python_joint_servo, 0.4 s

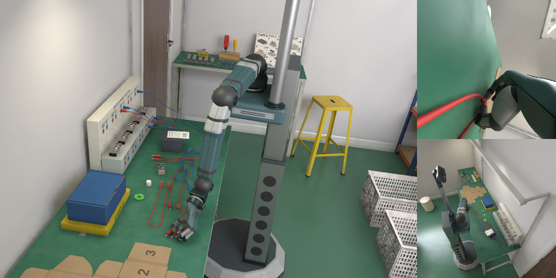R joints -77 91 73 -47 -66, 232 641 804, 67 46 -59, -56 83 1, 8, tips 17 26 107, 19 55 108, 6 44 74. Torso joints 830. Base. Camera -49 1718 1824, 15 -87 -47, -97 -21 8
arm.servo_j([-1.346, 1.591, 1.280, -0.818, -1.153])
arm.gripper.move(0.008)
arm.move_thumb(0.017, 0.026, 0.107)
arm.move_index(0.019, 0.055, 0.108)
arm.move_middle(0.006, 0.044, 0.074)
torso.move(0.830)
base.move(0.000, 0.000, 0.000)

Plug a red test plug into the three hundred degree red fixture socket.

arm.servo_j([-1.351, 1.584, 1.262, -0.752, -1.111])
arm.gripper.move(0.000)
arm.move_thumb(0.018, 0.035, 0.104)
arm.move_index(0.020, 0.048, 0.105)
arm.move_middle(0.006, 0.044, 0.069)
